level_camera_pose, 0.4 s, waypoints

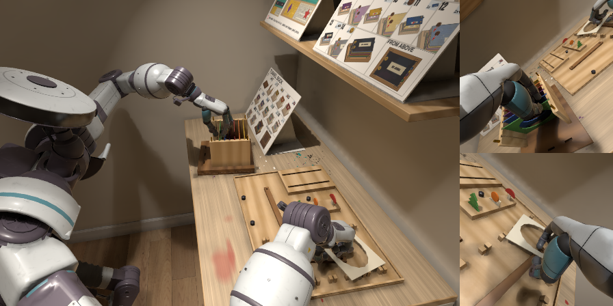R 251 719 553, 3 100 2, 91 -4 41, 11, tips 24 36 134, 26 80 136, 9 54 93. L -70 576 1052, 9 100 3, -100 9 4, 9, tips 22 -43 153, 29 -72 154, 6 -73 154. Base. Camera 746, -3 54 84, 100 5 0
R563680388503600502591496541011t500500500i500500500m500500500 L482644513509600503400509504009t500500500i500500500m500500500 B500500500

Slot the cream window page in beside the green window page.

R563680388503600502591496542003t500504500i501492500 L482644513509600503401509503009t500501500i500501500
